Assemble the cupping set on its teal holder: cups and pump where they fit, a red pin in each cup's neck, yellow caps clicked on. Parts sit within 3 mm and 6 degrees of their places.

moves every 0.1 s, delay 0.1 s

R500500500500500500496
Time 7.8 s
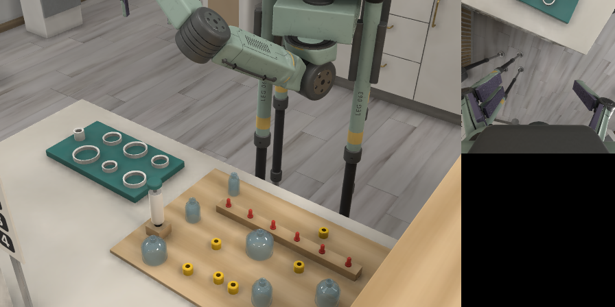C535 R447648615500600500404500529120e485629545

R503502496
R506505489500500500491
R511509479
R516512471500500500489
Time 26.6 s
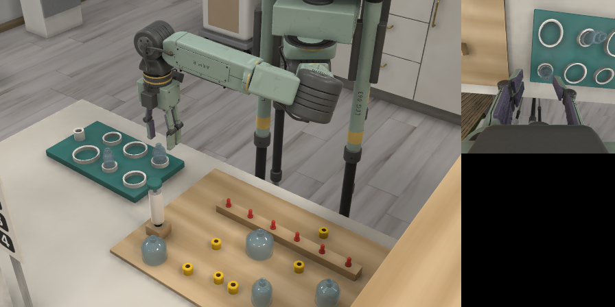C535 R462689536500600500415500552059e545643503

R534500458
R535502456500500499509
R535502456e540506504
R535503456e541494510
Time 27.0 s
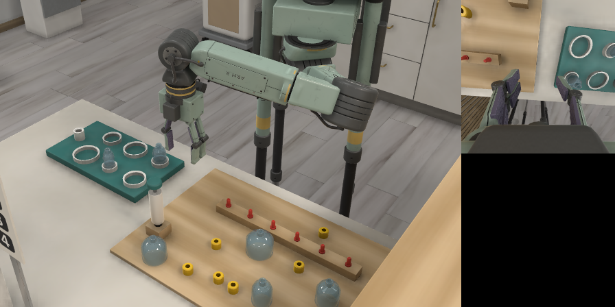C535 R476687518499600500415499552070e562648502

R535503457e539493512
R535502456
R535503457
R535502456
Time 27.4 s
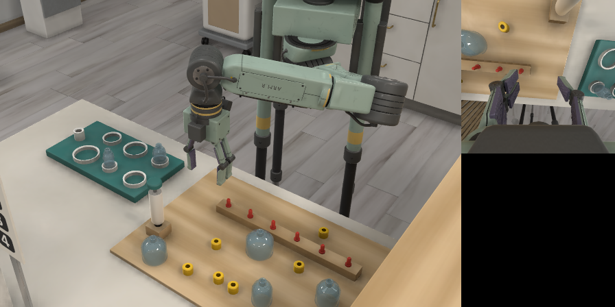C535 R490688501500600500415500553072e578647506

R535502457e525495512
R535503457e522491513
R534504458e519497510
R531507461
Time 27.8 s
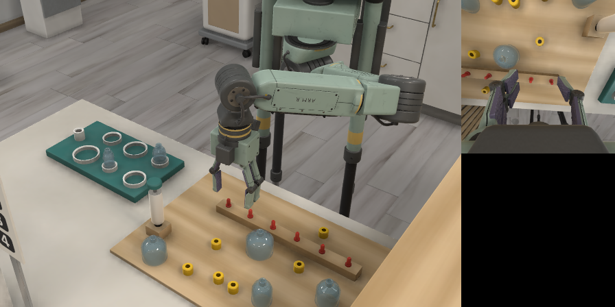C535 R504689483500600500415500552072e588648510

R526509468
R517510478
R509510488
R503509495
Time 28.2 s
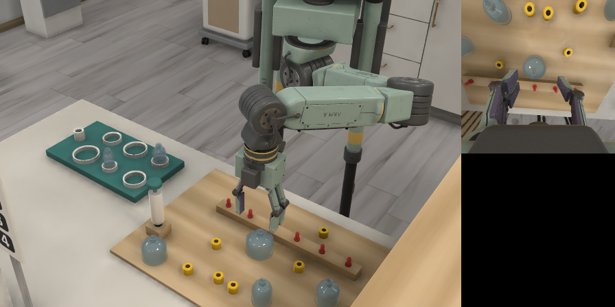C535 R515693470500600501415500552072e593651511

R501506499
R500502500
hold
hold
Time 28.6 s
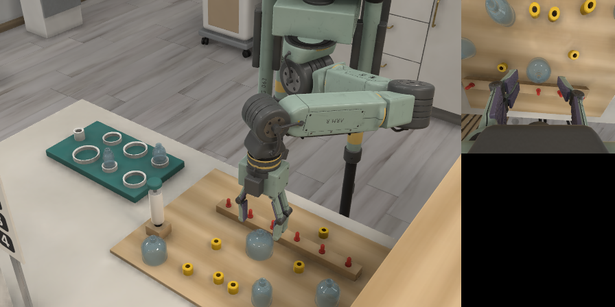C535 R516695468500600500415500552072e593652511

hold
R499505500
R499510500
R499517500
R500521500
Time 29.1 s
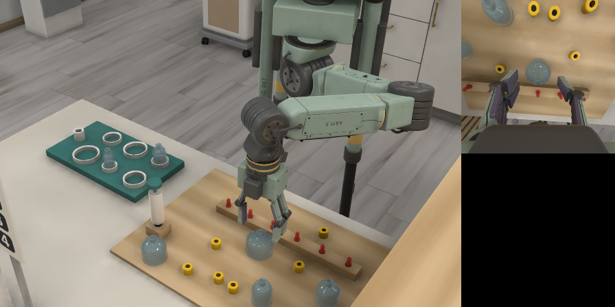C535 R516697468500600500415500552072e593653511

R500523500
R500519500
R500514500
R500510500
